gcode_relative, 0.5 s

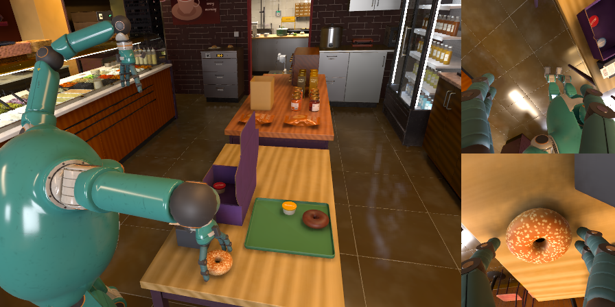R 320 -364 22, 11 -22 -97, 91 41 0, 117, tips 0 -68 145, 12 66 147, -12 66 147. L 395 283 466, 0 0 -100, 0 -100 0, 126, tips 0 75 145, 12 -74 147, -12 -74 147. Base. Camera -91 -983 751, 56 71 -43, 77 -63 -4

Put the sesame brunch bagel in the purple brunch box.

T1 G91 G1 X0.0 Y0.1 Z-0.5 A0.0 B0.0 C0.0 S89.5
T1 M100 (thumb) 0.0 13.9 0.1
T1 M100 (index) 0.0 -16.0 0.2
T1 M100 (middle) 0.0 -14.3 0.2
